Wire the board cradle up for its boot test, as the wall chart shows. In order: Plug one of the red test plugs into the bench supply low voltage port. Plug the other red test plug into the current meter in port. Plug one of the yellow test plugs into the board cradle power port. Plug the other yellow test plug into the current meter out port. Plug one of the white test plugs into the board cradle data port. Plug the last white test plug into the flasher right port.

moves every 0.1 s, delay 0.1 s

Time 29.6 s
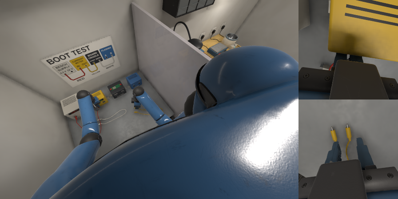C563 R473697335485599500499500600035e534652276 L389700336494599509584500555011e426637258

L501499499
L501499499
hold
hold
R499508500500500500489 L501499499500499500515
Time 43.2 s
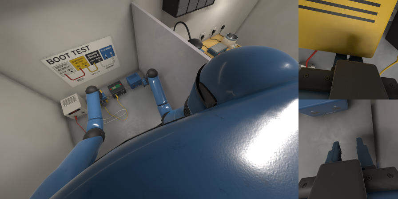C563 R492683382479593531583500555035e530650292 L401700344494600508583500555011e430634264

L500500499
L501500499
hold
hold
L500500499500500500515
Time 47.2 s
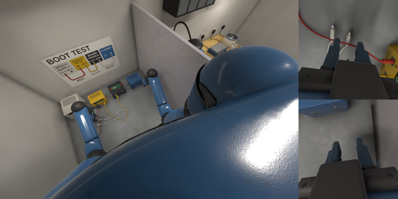C563 R493683382479593531583500555035e531650291 L391698307496600499459500591028e433647238

L490522496500502500500
L495524499
L501520500
L504513501
L504506501
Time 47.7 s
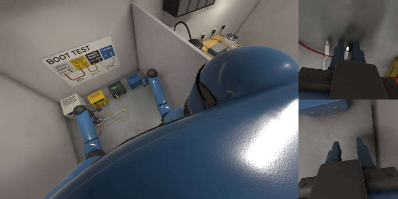C563 R493683382479593531583500555035e531650291 L389709306497600498461500592019e432647238

hold
hold
L500500500500500500481
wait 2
L500499500
hold
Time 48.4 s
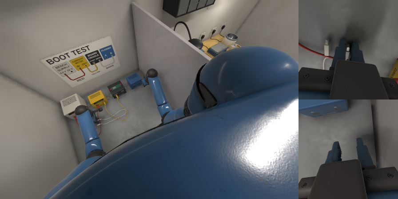C563 R493683382479593531583500555035e531650291 L389709306496600499461500592008e433647238

hold
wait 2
L493499497
L485497494
L481491492500502501500
L482485492499504503500
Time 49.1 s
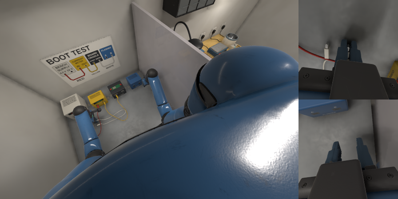C563 R493683382479593531583500555035e531650291 L385708304496600499461500592008e431647238

L487475494497506506500
L493467497497508508500
L497471499497507507500
L498480499498505505500
L499490499
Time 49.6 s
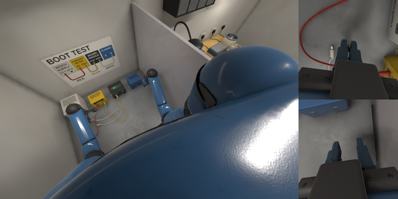C563 R493683382479593531583500555035e531650291 L380694302485599496473500596008e432647238

hold
L500500500
hold
L500499500
R499499498500500500497 L500497500500501501500
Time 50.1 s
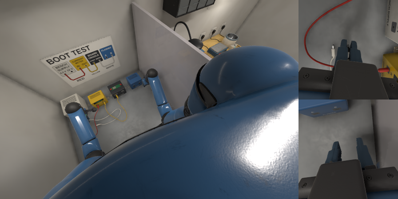C563 R493683382479593531583500555035e531650291 L380693302484599496474500596008e432647238

R492499493497498501500 L500487500501501503500
R484499487494495503500 L501476501502502505500
R474497479490493505500 L502462502503504508500
R467497473488491506500 L503452503504505511500
R465496471487490506500 L507449506505506511500
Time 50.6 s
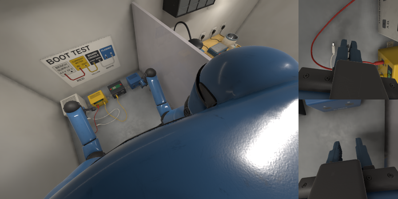C563 R484683375472594519578511561032e529649293 L380679303473596501479493598008e434648236

R464495471486490507500 L513453511507509508500
R464496471486490508500 L523466517508512503500
R464496471487490508500 L531482521508514498500
R464495470487490508500 L535493524508515495500
R464494471487490509500 L535499524508515494500
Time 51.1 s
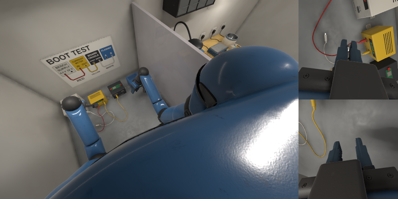C563 R464681359459590489563537569032e524647297 L392661311469593521500478598008e438648236

R464494471488491510500 L529500519506512494500
R465494471488491510500 L521500513505509495500
R465493471488491510500 L511500508
R466493472488492510500
R472495478490493509500 L500500500
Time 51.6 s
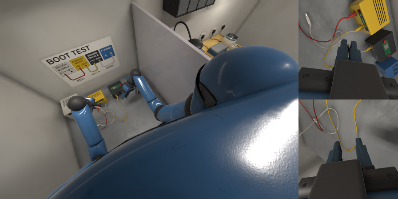C563 R444677342448576461541562567032e518645300 L404661319480592533514469594008e439649236

R480496485493495507500
R490497492
hold
R500500499
hold
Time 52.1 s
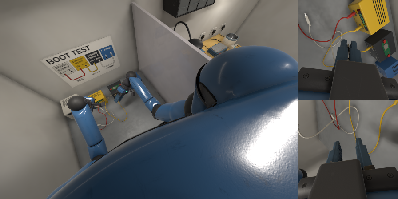C563 R437676337445568452532570563032e516644301 L404661319480592533514469594008e439649235

L501500501500501500500
L505503504502503498500
L511506508505505496500
L517509513508507494500
L522511517509510493500
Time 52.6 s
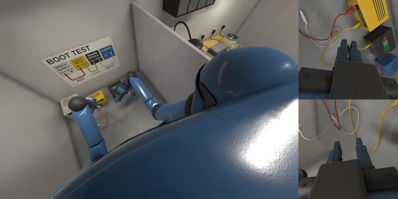C563 R436676337445568452532570563032e516644301 L407663322486591539518464592008e440649233

L523513518510511492500
L523515517511511491500
L520517517511511491500
L518520516511511492500
L516524514511511492500
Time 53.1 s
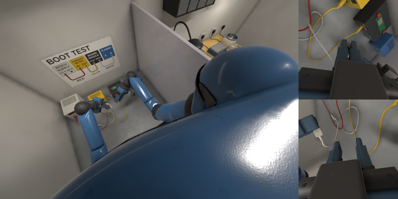C563 R436676337445568452532570563032e516645301 L419672331510583556528444578008e441650228

L512526513511510492500
L509522510509508493500
L506516506506506496500
L503509503503504498500
hold
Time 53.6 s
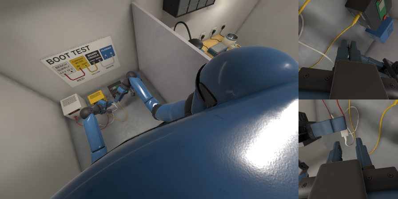C563 R436676337445568452532570563032e516645301 L424683337528571565532430564008e441651227

hold
hold
hold
R495505496
R490511492500500501500
R488514489
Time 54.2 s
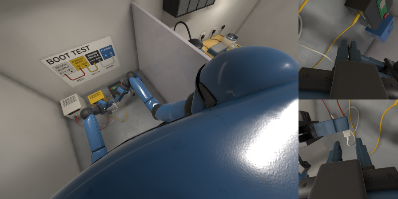C563 R435678336445568452532571563032e516645300 L424683337529571565532429563008e441651227

R489514489
R490512491
R492509493
R496505496
hold
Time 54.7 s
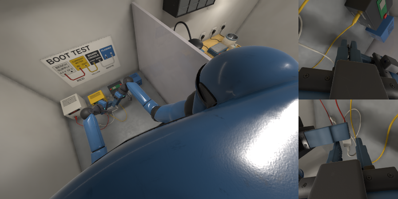C563 R429684331444568452532571563032e515645299 L424683337529571565532429563008e441651227

hold
R500499500500500500468
hold
hold
hold
hold
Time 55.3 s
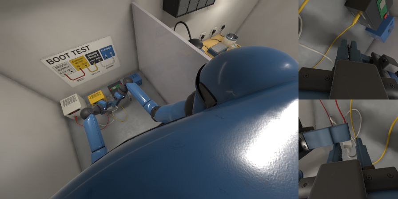C563 R429684331444568452532571563021e515645299 L424683337529571565532429563008e441651227

hold
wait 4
L500500500500500500516
hold
hold
hold
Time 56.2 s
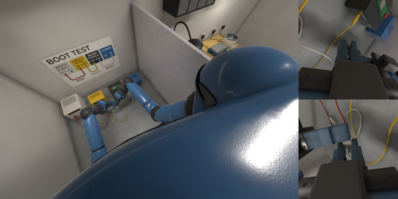C563 R429684331444568452532571563016e515645299 L424684337529571565532429563022e441651227

hold
hold
L498495496500500500508
L495487488
R501501502501501499500 L493482482500502502503
R504503505503503496500 L491482480500507506500
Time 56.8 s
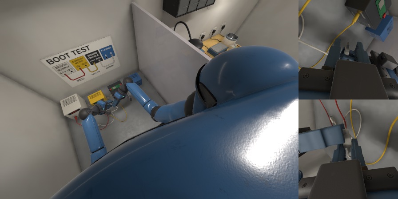C563 R429684331445568452532571563016e515645298 L423680333529571564533430563035e442651224

R506505510505504493500 L492487483500511510500
R508507514508506491500 L494495489499513512500
R510508517510507490500 L496501493499514512500
R511508517510508489500 L497503496499515512500
R511507517510508490500 L497503497499514512500
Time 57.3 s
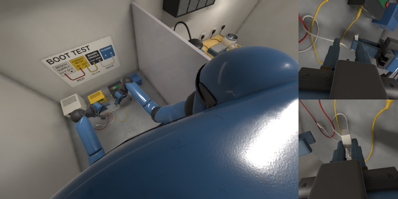C563 R434688338452581468549556567016e515645297 L419676326528577558559439553035e441651225

R510507518511508490500 L497503497499514512500
R510507518511509490500 L497504496499514512500
R511506518511509491500 L497504497499514512500
R512506518511509491500 L497504497499514512500
R511507517512509491500 L497504497499514511500
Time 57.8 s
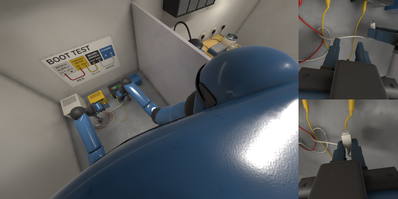C563 R440692348465593493568531566016e516646295 L418678325524584549584457533035e440650228

R511508517512508491500 L497504496499515510500
R511508518512508492500 L497503496499515510500
R509510519511508493500 L497503497498515510500
R506513520510508494500 L497504497498516510500
R501514519508506495500 L498504497498514508500
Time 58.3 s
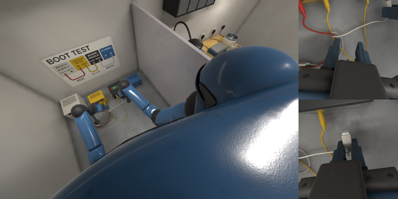C563 R445697358481597518581506558016e515646294 L416680323520589541597475507035e439650230

R496514516 L498503498498511506500
R495510510 L499501499499507504500
hold
R500500500
hold
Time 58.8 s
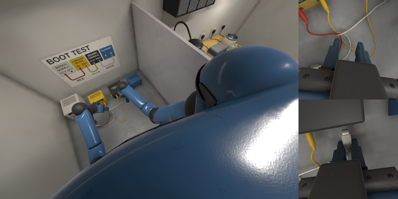C563 R444702364485596523583500555016e512645296 L415682322518591537598483494035e439649231

hold
hold
hold
hold
hold
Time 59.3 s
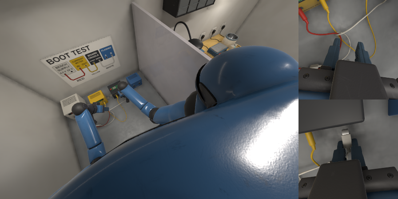C563 R444702364485596523583500555016e512645296 L415682322518591537598483494035e439649231

R498499503
R496499507
R495500508
R494500508
R494500510
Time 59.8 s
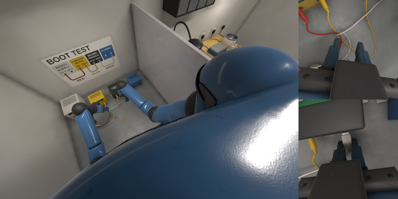C563 R443702367485596523583500555016e509643299 L415681322518591537598483494035e438649232

R493500511
R493501510
hold
hold
R496500507
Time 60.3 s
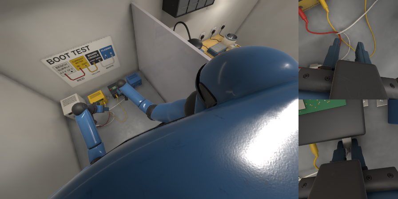C563 R441702369485596522583500555016e507642301 L415681323518591537598483494035e438650232

R498500503
R500500500
R501500499
hold
hold
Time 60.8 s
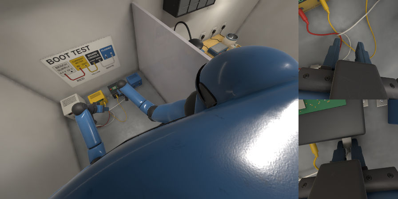C563 R442702367485596523583500555016e510643299 L415682322518591537598483494035e439649231

hold
hold
R501500499500500500515 L498501498499497499500
L497502496497492498500
L495503493496488498500
